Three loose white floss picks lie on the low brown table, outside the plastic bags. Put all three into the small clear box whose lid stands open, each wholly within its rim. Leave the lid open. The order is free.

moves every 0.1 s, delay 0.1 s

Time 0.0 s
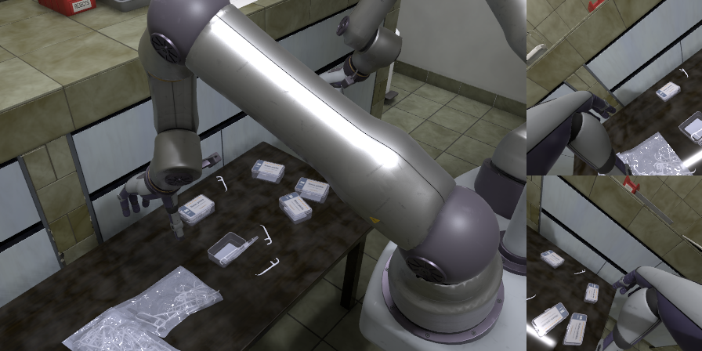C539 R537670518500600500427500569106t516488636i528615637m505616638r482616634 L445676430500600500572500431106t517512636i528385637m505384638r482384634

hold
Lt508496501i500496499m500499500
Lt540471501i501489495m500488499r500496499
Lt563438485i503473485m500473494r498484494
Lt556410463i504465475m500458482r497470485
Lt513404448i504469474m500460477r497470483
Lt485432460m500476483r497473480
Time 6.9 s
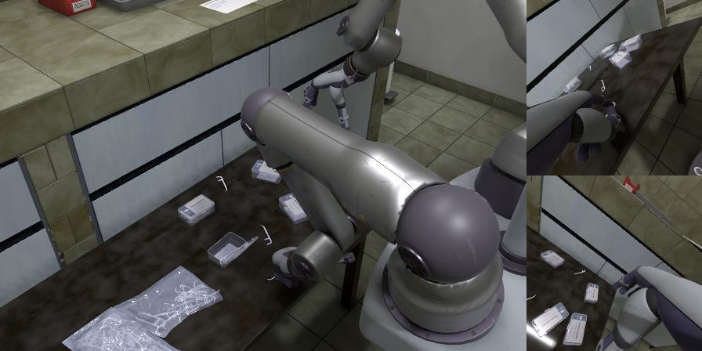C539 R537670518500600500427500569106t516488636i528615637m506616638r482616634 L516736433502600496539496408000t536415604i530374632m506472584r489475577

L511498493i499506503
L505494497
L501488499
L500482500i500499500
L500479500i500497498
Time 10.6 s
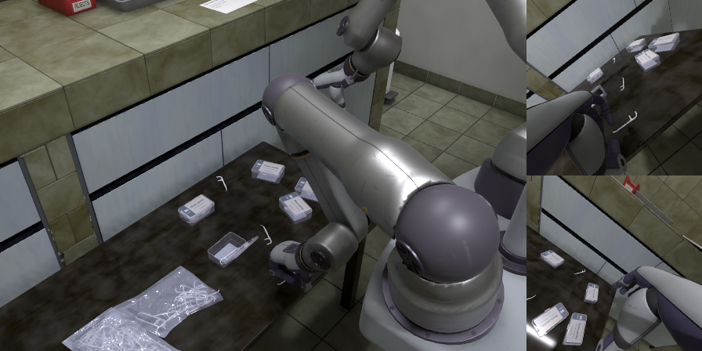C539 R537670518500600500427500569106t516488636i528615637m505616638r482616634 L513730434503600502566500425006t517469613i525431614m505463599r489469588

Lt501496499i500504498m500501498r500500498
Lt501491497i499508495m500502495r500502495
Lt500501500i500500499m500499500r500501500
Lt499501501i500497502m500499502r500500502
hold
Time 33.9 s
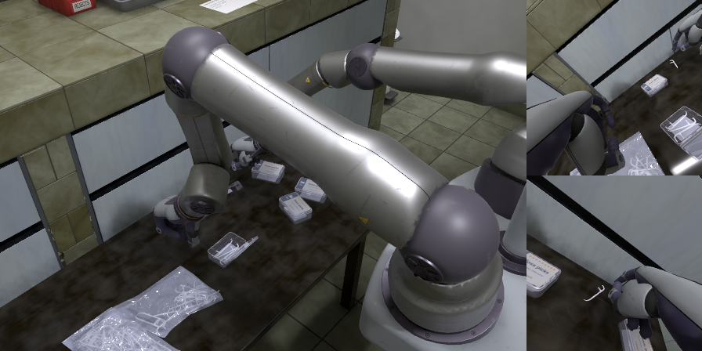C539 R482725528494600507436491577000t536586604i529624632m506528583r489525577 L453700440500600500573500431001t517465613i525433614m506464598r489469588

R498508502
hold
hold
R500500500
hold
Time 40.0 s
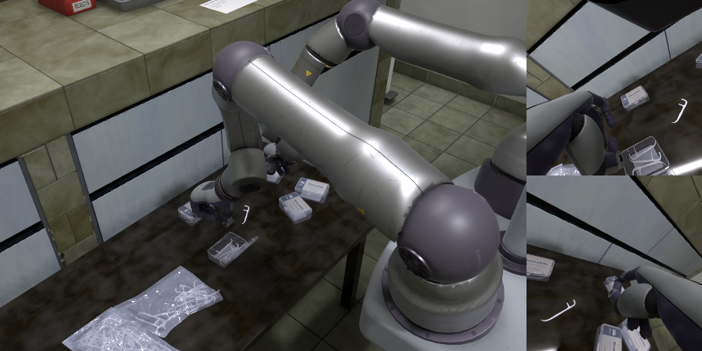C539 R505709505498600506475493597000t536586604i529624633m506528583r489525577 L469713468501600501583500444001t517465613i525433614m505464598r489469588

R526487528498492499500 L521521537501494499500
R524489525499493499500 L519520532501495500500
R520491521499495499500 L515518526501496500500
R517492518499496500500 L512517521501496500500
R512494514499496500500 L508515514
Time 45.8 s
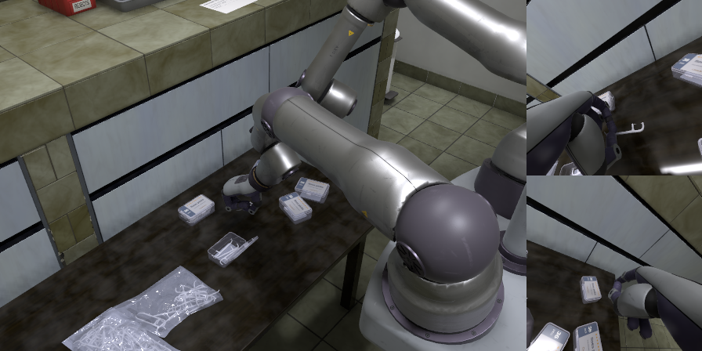C539 R524700524499600502458498591000t536586604i529624633m506528583r489525577 L483728490501600499590498456000t517456612i523445614m506467583r489471573

L487492467488501500500t501497498i500504497
L486492464487501500500t501497499i500503498m500500501r500500501
L486493464487501500500m500500504r500500503
L487495467487500500500m500500505r500500504
L489496473489500500500m500500504
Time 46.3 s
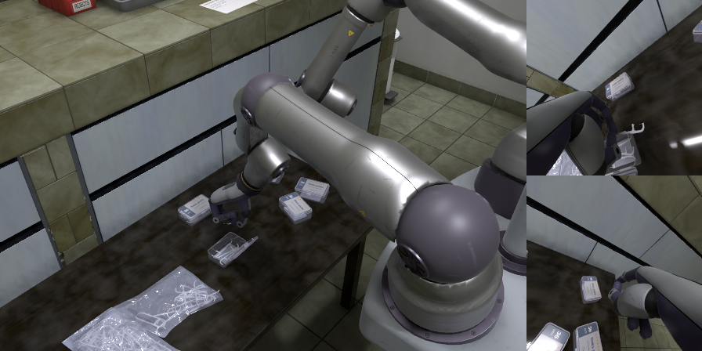C539 R524700524499600502458498591000t536586604i529624633m506528583r489525577 L476724471501597477589489455000t517456612i523445614m506468582r489472573

L491496478492501500500
L493497483493501501500t501496498i500504497m500500499r500500499
L495499487495500501500m500500497r500500498
L498499493497500500500t501495497i500505496m500500496r500500496
Lt501497498i500503497
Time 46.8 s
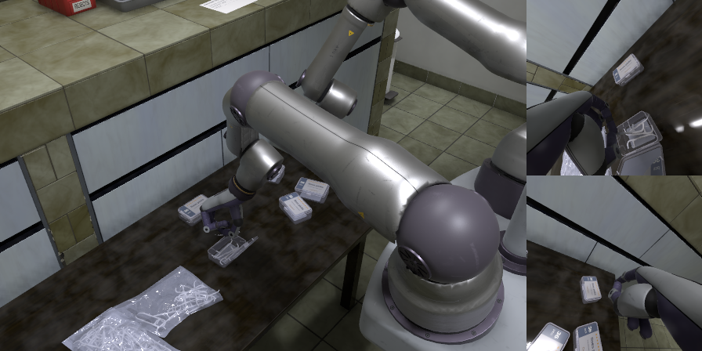C539 R524700524499600502458498591000t536586604i529624633m506528583r489525577 L472722460500594465588484456000t517456612i523445614m505468583r489472574

Lt501497499i500503498m500500501r500500501
Lm500500503r500500503
L500501501m500500504r500500504
L499507501
L499513500t501497498i500504497m500500501r500500501
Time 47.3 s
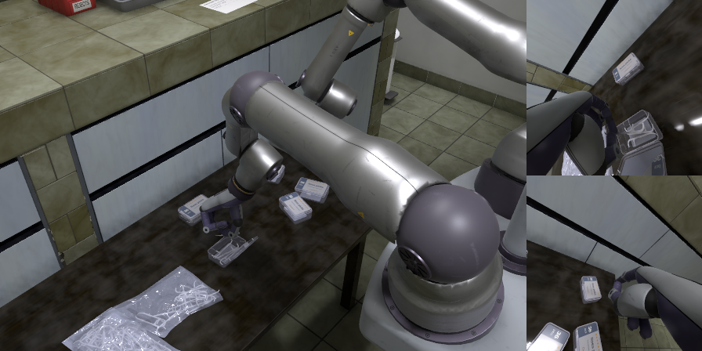C539 R524700524499600502458498591000t536586604i529624633m505528583r489525577 L472723460500593465588484456000t517456613i523445614m506468585r489472575

L499516500t501496498m500500499r500500498
L500516500i500505496m500500497r500500497
L500514500m500500496r500500496
L500510500t501497499i500503498
L500505500m500500501r500500501
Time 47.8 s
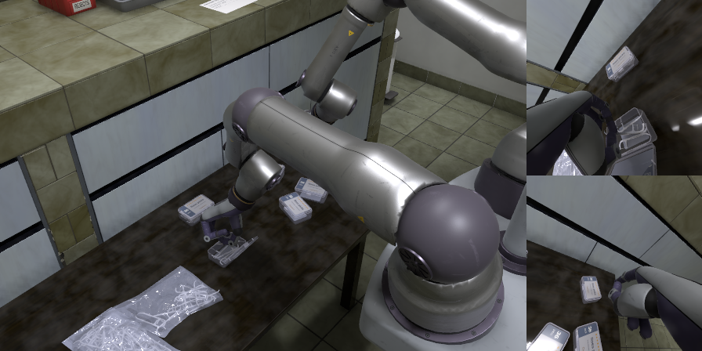C539 R524700524499600502458498591000t536586604i529624633m506528583r489525577 L472730460500593464588483456000t517456612i523445614m506468582r489472572

Lm500500503r500500503
Lt501497498i500504497
Lt501496498m500500501r500500501
L500500500t501497499i500501498m500499503r500500503
Lt501500500i500499499m500498508r500499508
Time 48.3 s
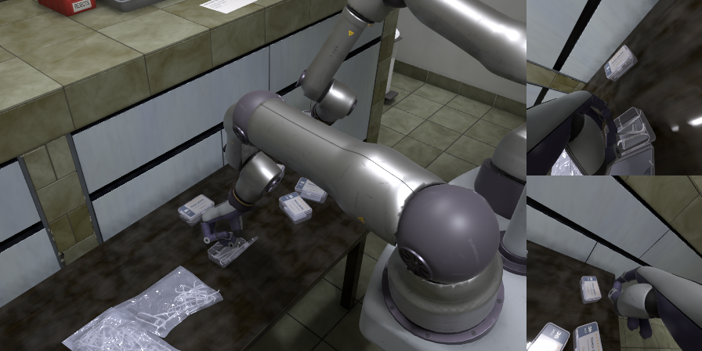C539 R524700524499600502458498591000t536586604i529624633m505528583r489525577 L472731460500594465588483456000t517456612i523445614m506468584r489472574

Lt500504502i500495500m500497510r500498510
Lt499509500i501490500m500497509r500498509
Lt499509501i501489500m500498507r500499506
Lt500506500r500499504
hold
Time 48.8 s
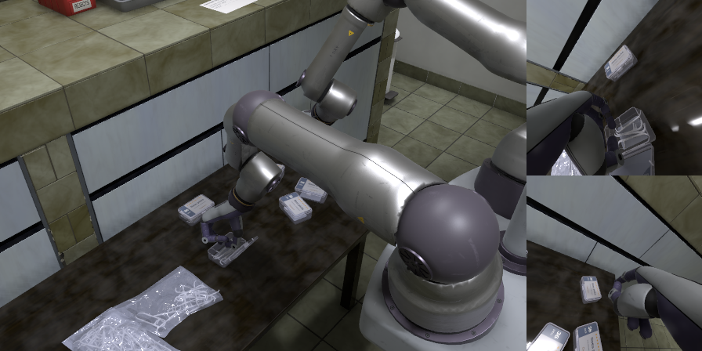C539 R524700524499600502458498591000t536586604i529624633m505528583r489525577 L472731460500594465588484456000t516464613i524434614m506464597r489470586

Lt501500499
L500499500
L500491500
L500482500501500500500
L500472500502500500500
L500465499504500500500
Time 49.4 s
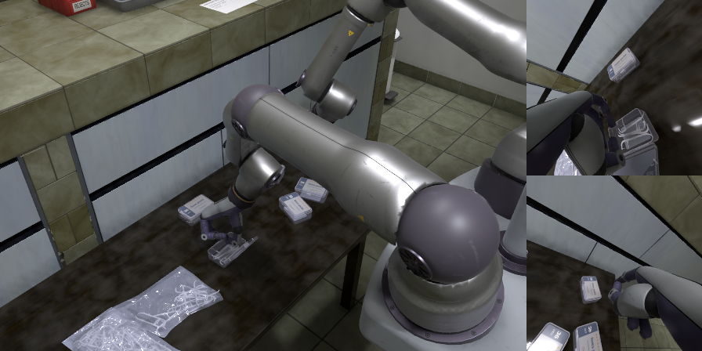C539 R524700524499600502458498591000t536586604i529624633m505528583r489525577 L472727460500594465588484456000t518465613i525432614m506464598r489469588

L500461499505500500500
L500461499506500500500
L500465499507500500500
L500472498507500499500
L501478499505500499500
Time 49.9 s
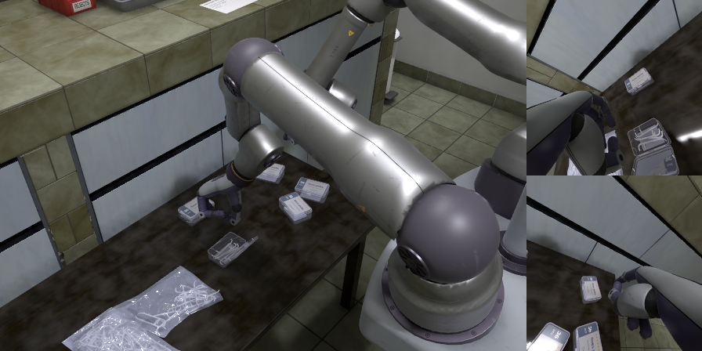C539 R524700524499600502458498591000t536586604i529624633m505528583r489525577 L472708460499597476588489454000t518465613i525432614m506464598r489469588

L500485499504499500500
L500492499
hold
hold
hold
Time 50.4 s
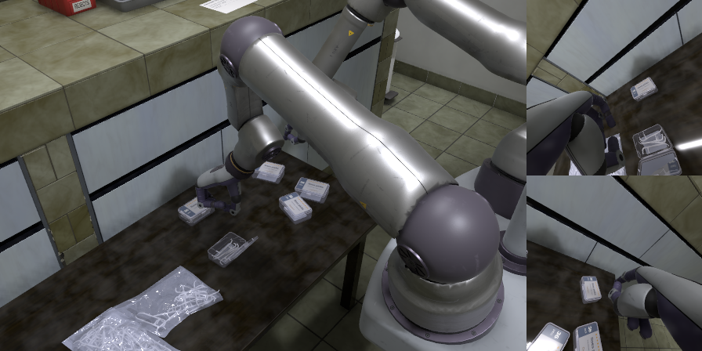C539 R524700524499600502458498591000t536586604i529624633m506528583r489525577 L472700460500598482589492454000t518465613i525432614m506464598r489469588

L500500500
hold
hold
hold
hold
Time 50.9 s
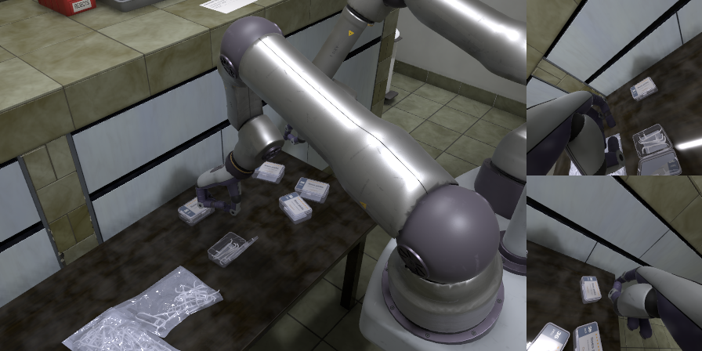C539 R524700524499600502458498591000t536586604i529624633m505528583r489525577 L472700460500598482589492454000t518465613i525432614m505464598r489469588

hold
hold
hold
hold
hold
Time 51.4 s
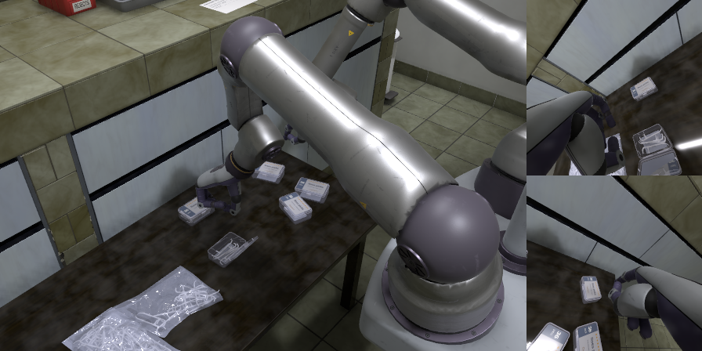C539 R524700524499600502458498591000t536586604i529624633m505528583r489525577 L472700460500598482589492454000t518465613i525432614m505464598r489469588

done
